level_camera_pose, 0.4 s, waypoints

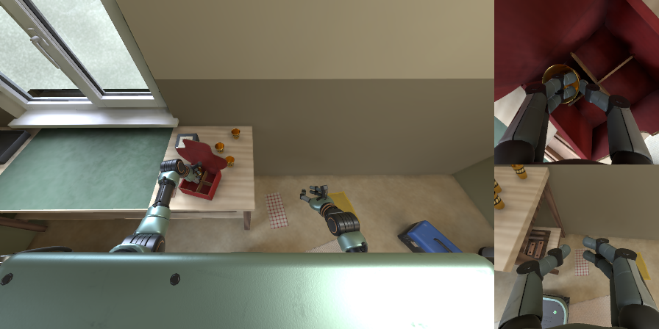R 280 697 297, -11 64 76, 99 0 15, 18, tips 0 -18 146, 12 17 146, -12 17 146. L -264 789 424, 15 92 35, 48 25 -84, 0, tips 0 9 144, 12 -8 147, -12 -8 146. Base. Head 0 57. Camera 847, 0 85 53, 100 0 0
R570674324489564576599500515018t500500500i500500500m500500500 L434697356515592535548525416000t500500500i500500500m500500500 B500500500 E500500

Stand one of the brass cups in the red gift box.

R570674324489564576599500515019t500499499 L434698356515592536548525416001t500502500i500498500m500498500
